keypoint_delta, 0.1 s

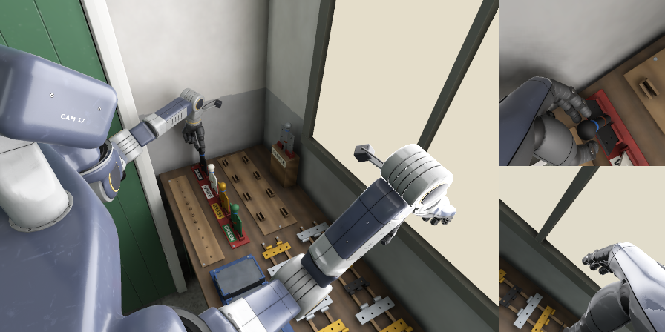R 314 491 377, 0 100 0, 83 0 55, 96, tips 15 -12 123, 21 106 124, 4 106 125, -13 107 122, -28 104 102. L -197 759 975, 19 91 -36, 42 -41 -81, 31, tips 15 -24 124, 24 -69 125, 6 -70 125, -10 -40 66, -22 -39 59. Base. Camera 1749, 0 66 75, 100 0 0

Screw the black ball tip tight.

Rt500500500 L483500486543503544523497509t500496500i500504500m500504500r500500499l500500499 B500500500
